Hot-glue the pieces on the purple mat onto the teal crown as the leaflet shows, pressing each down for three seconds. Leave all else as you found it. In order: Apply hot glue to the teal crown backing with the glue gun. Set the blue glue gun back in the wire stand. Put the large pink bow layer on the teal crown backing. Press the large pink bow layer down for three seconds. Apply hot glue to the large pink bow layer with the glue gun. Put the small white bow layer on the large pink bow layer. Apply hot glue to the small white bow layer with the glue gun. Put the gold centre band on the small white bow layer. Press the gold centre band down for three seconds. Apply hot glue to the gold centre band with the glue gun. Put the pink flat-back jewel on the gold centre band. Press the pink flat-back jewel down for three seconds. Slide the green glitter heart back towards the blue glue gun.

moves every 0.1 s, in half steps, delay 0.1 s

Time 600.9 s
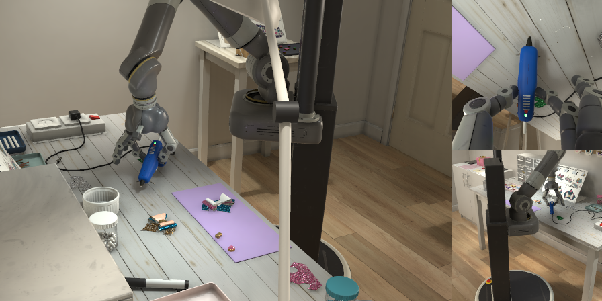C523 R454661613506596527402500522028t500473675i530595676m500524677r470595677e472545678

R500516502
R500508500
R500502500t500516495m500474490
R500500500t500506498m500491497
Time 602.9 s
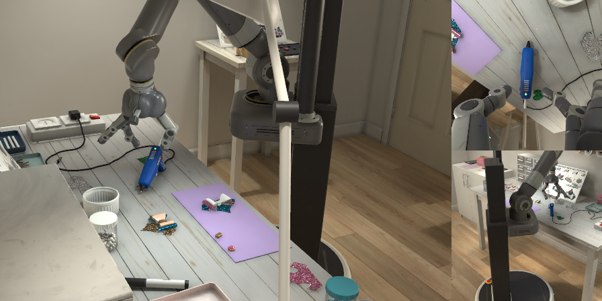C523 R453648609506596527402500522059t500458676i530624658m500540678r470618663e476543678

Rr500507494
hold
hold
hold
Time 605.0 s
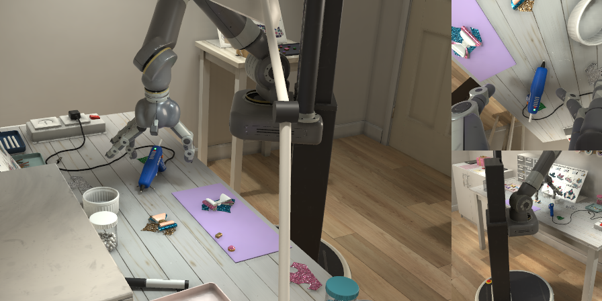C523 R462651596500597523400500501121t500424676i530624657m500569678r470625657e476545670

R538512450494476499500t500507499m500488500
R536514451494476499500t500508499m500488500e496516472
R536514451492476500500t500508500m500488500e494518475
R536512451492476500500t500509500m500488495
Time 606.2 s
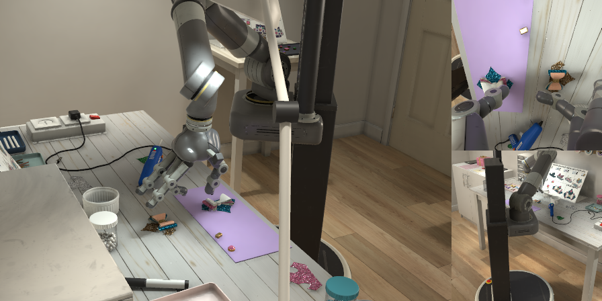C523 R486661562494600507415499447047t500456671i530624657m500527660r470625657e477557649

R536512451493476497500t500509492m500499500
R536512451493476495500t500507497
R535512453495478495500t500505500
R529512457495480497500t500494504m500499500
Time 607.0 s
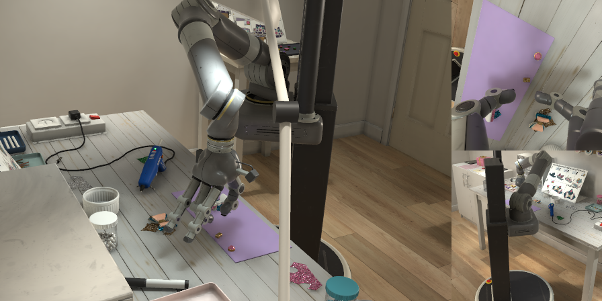C523 R500666542498600499438498422032t500469659i530624657m500524660r470625657e481568635

Rt500502499
hold
hold
hold
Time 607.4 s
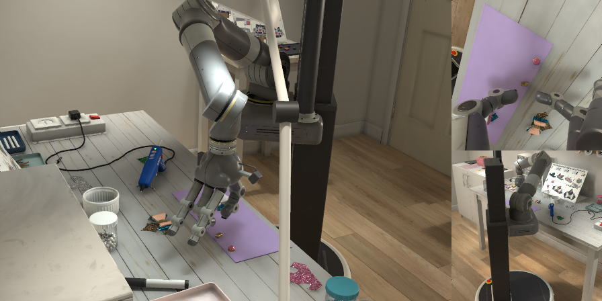C523 R501666541498600498439497421029t500473658i530624657m500525660r470625657e481568634

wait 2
R502520500500498500500
R502540500500496500500
R502540500e488524492
R500530500e490520494
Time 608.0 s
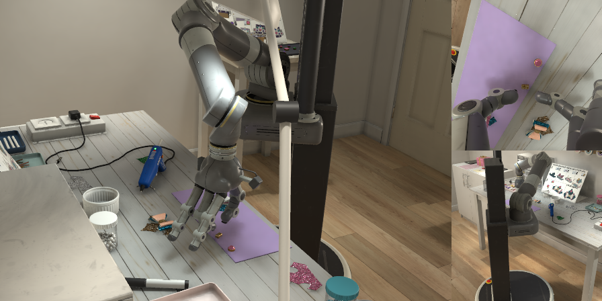C523 R501671540498600498441498420029t500473658i530625657m500525660r470625657e480570633

R500526502
R502522502
R500512500
hold
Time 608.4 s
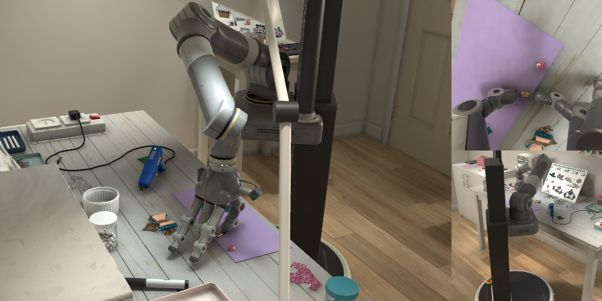C523 R501677541498600498441497419029t500473658i530625657m500525660r470625657e479574632

hold
Rt500503500m500496500
Rt500504500m500495500
Rm500495500
Rt500504500m500495500
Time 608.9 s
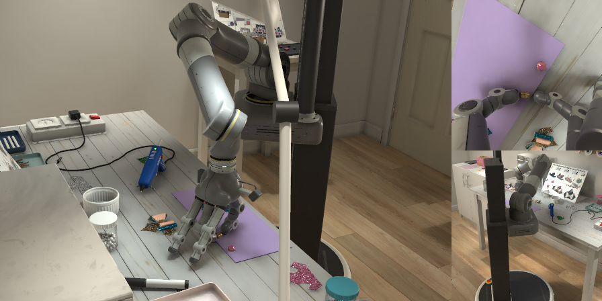C523 R501677541498600498441498419024t500475658i530625657m500522660r470625657e479574632

Rm500495500
Rt500503500m500495500
Rt500503500m500495500
Rt500504500m500495500
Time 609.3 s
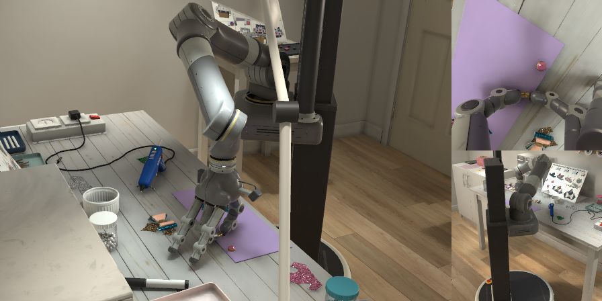C523 R501677541498600498441497419016t500477658i530625657m500516660r470625657e479574632

Rt500504500m500495500
Rt500500499i500499501m500499499
Ri500497503r500498501
Ri500495504r500497502
hold
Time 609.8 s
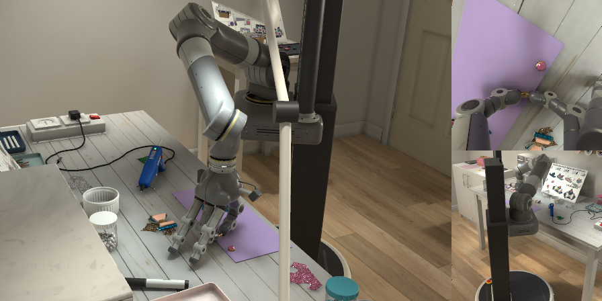C523 R501677540498600498441497419013t500478657i530623658m500515660r470622659e479574632

hold
R500482502t500501501i500498501m500498500r500503497
R500464502500502500500
R500458508500512500500i500499501
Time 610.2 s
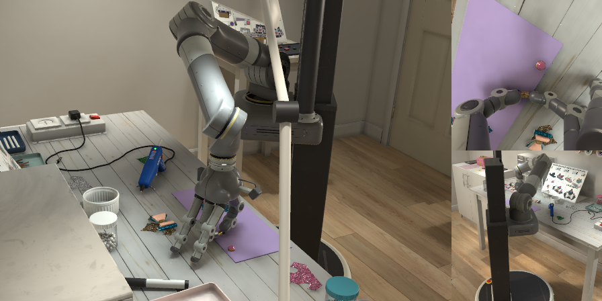C523 R501675541498600498441497420013t500478657i530618662m500515660r470616664e479573632

R498464519500524500500t500502500m500498499
R499474533500540500500
R499484543500556500500e491472531
R498492548500562500500e491472533
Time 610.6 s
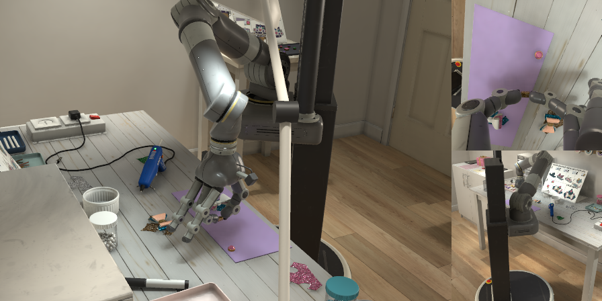C523 R501668546498600498423497437013t500478658i530618662m500514660r470615665e480566636

R496494548500564500500
R499490549500566500500
R501490549502566498500
R499492549502564498500
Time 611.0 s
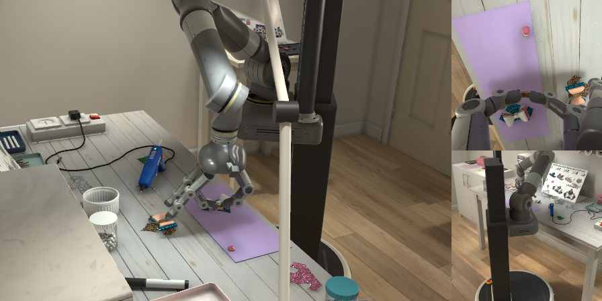C523 R501666557497600499402497482012t500478658i530618662m500514660r470615665e479559644

R499494549500564500500e504470534
R499492549500564502500e504470534
R499492549502566500500
R498492548502566500500
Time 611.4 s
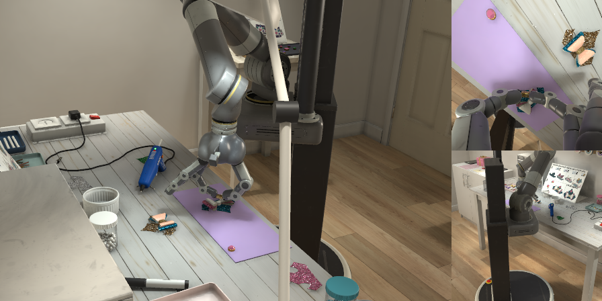C523 R501664568497600500405497532012t500478658i530618662m500514660r470615665e480551652

R496492548500564500500
R498494546500558500500
R499500539502550500500
R499512525502534500500e502494510
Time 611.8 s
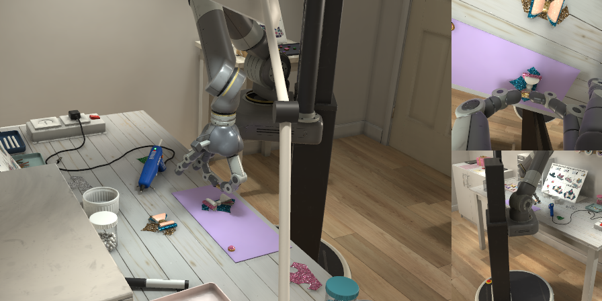C523 R500663578498600502431497572012t500478658i530618662m500514660r470615665e484544659

R501522514500518500500e494506499
R499516506
hold
hold
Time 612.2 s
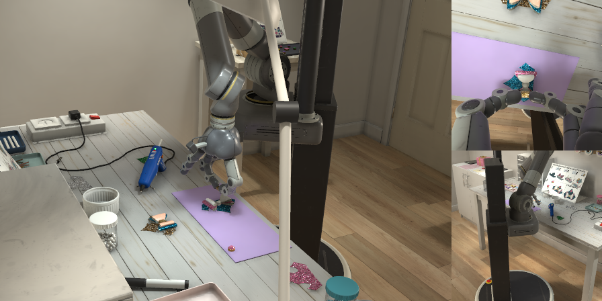C523 R500667581498600502441497581012t500478658i530618662m500514660r470615665e484543660

R500500500
hold
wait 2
R500516500502502500500
R498530500
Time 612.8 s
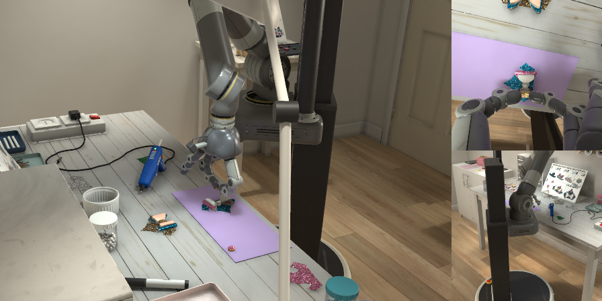C523 R500667581498600502441497581012t500478658i530618662m500514660r470615665e484543660

R498532500
R500526502
R500522500
R498518500
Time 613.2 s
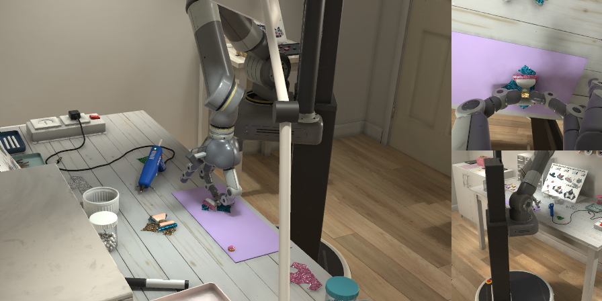C523 R500674581498600503441496581012t500478658i530618662m500514660r470615665e483546657

R500510500
Rt500501499m500499500r500505496
Rm500499500r500502499
Rt500499500m500501500r500501500
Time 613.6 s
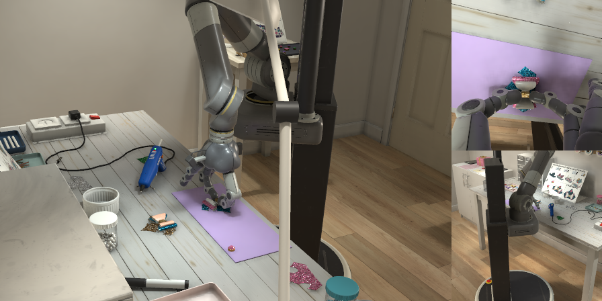C523 R500675581498600503441496581013t500479658i530618662m500515660r470616665e482547656

Rt500497501m500502500r500499501
Rt500496501m500503500
Rt500496501m500503500
Rt500498500m500503500
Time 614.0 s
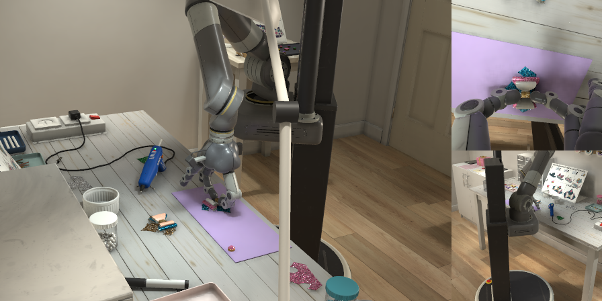C523 R500676581498600503441496581017t500476658i530618662m500517660r470616665e482547656

Rt500501500i500502498m500504500r500503497
Ri500504496r500506495
Ri500505496r500508494
R500498500i500505496r500507494
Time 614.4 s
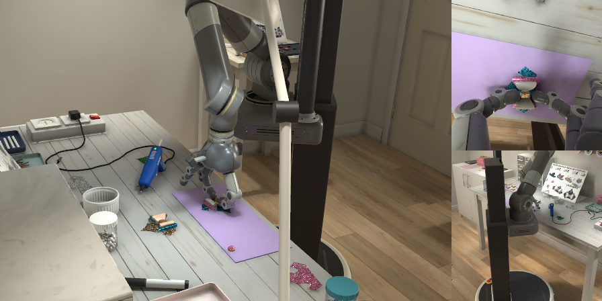C523 R500676581498600503441496581021t500476658i530620660m500521661r470619662e482547656

R500486500
R498472502
R492474512502500502500r500503497
R486484520507500505500
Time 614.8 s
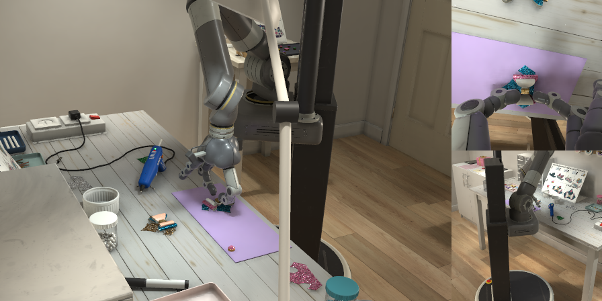C523 R500672582498600503441496581021t500477658i530624657m500521661r470622660e483546657

R486498520507500505500r500504496
R489508515505500503500
R494514510
R498514502r500503497e490510494
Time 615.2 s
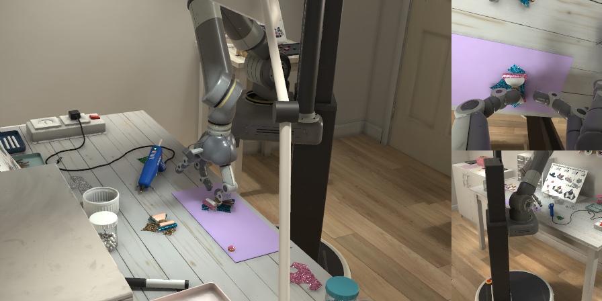C523 R497672585495600507442491581021t500477658i530624657m500521661r470622660e484544659

R500510500
hold
hold
Rr500503497
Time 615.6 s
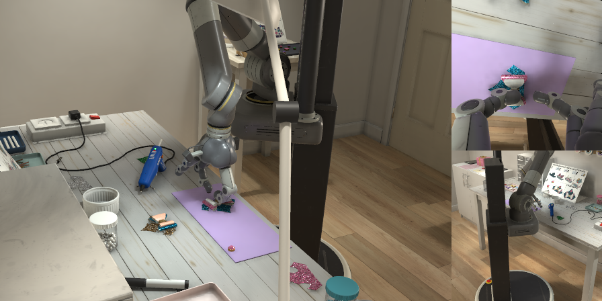C523 R497673585495600507441492581020t500477658i530624657m500521661r470620661e483545658

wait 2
Rr500503497
hold
Rr500503497
Rr500503497
Rr500503497
Rt500499501r500507494
hold
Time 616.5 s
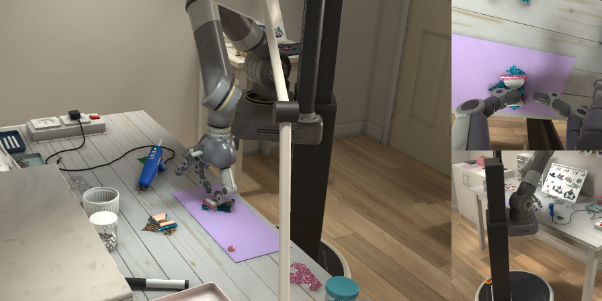C523 R497673585495600507441492581020t500477658i530624657m500521661r470617663e483545658

Rr500507494
R500500500
hold
hold
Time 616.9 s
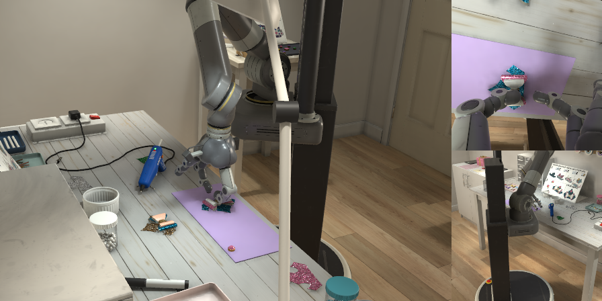C523 R497673585495600507442491581021t500477658i530624657m500521661r470624657e483545658

hold
Rt500498501
hold
hold
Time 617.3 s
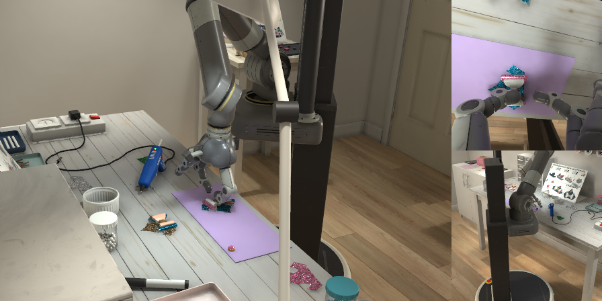C523 R497673585495600507442491581021t500477658i530624657m500521661r470625657e483545658

hold
hold
hold
hold
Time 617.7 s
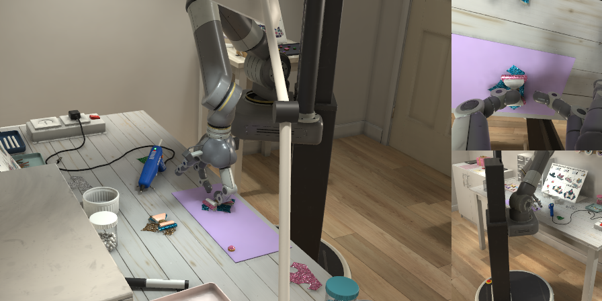C523 R497673585495600507442491581021t500477658i530624657m500521661r470625657e483545658

hold
Rt500499500
hold
hold
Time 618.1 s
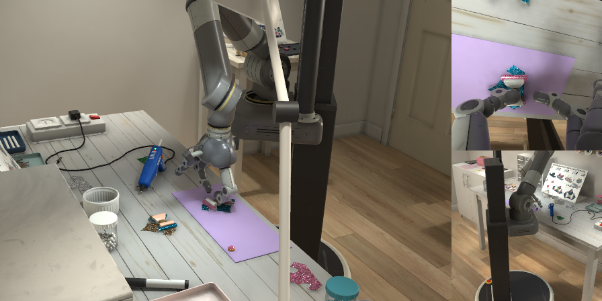C523 R497673585495600507442491581021t500477658i530624657m500521661r470625657e483545658

Rt500500501
hold
hold
hold
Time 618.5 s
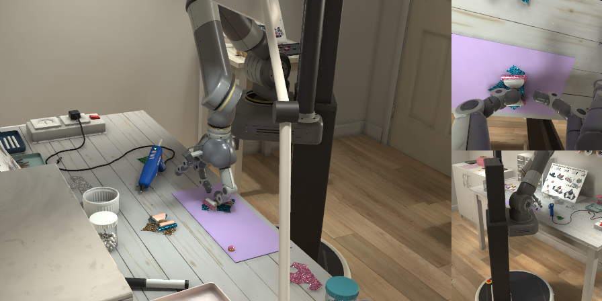C523 R497673585495600507442491581021t500477658i530624657m500521661r470625657e483545658

hold
hold
hold
hold
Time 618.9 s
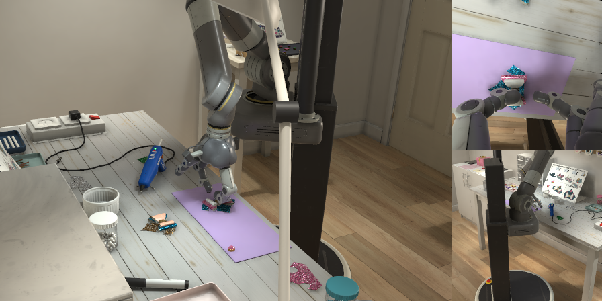C523 R497673585495600507442491581021t500477658i530624657m500521661r470625657e483545658

hold
hold
hold
hold
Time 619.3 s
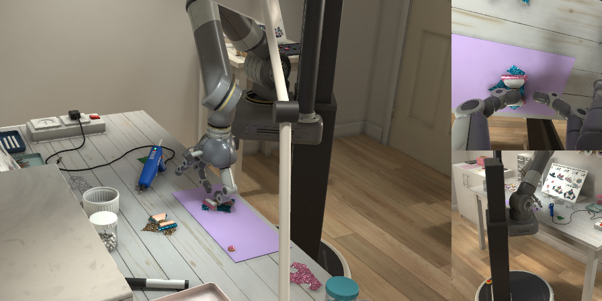C523 R497673585495600507442491581021t500477658i530624657m500521661r470625657e483545658

hold
hold
R500482502
R500462502t500500499
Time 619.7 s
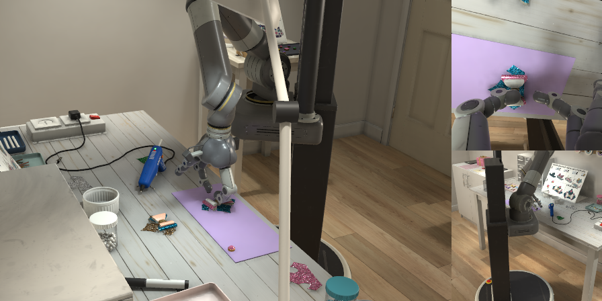C523 R497673585495600507442491581021t500477658i530624657m500521661r470625657e483545658

R500448500t500500499
R500444500
R500448500
R500458500e508488517
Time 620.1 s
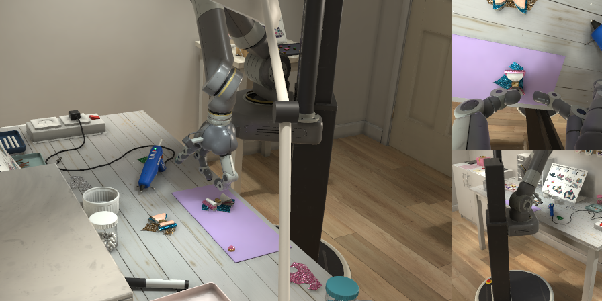C523 R497663586495600507442491581021t500477658i530624657m500521661r470625657e487540663

R500478500
hold
R500500500
hold
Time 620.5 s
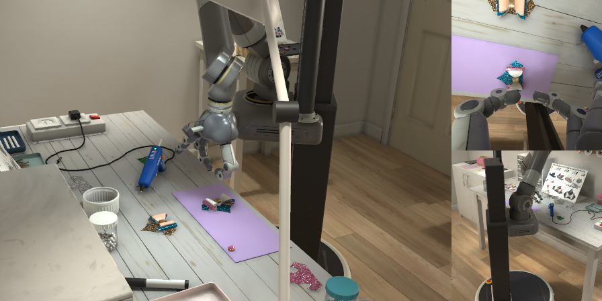C523 R497657586495600507442491581021t500477658i530624657m500521661r470625657e488538665

Rt500500501
Rt500492508m500508507
Rt500472519m500529517
Rt500447520m500547519
Rt500441511m500555511
